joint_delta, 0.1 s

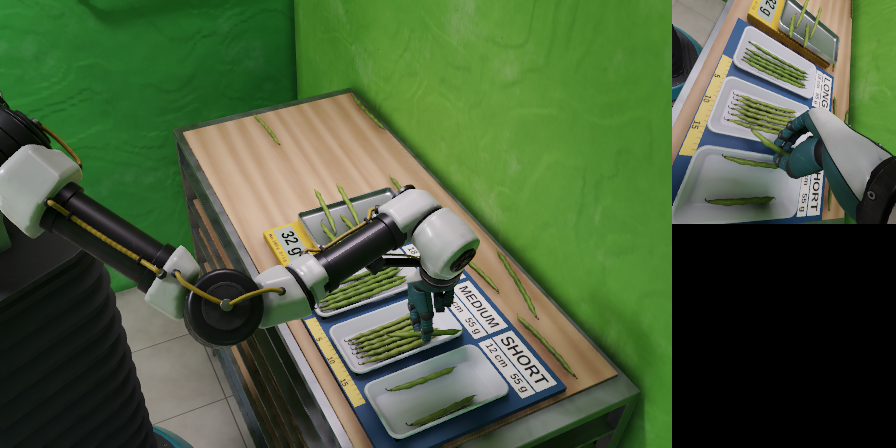R joints 21 56 72 66 -89 -60, 396 -591 94, -20 -26 -94, 66 67 -33, 7, tips 15 34 124, 23 56 125, 6 56 125, -10 40 63, -22 39 57. Torso joints 428. Base. Camera -281 -968 966, 59 49 -65, 64 -77 0

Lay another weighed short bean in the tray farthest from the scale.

R535507406485450310493t500503499i500499500m500498499r500500500l500500500 B500500500
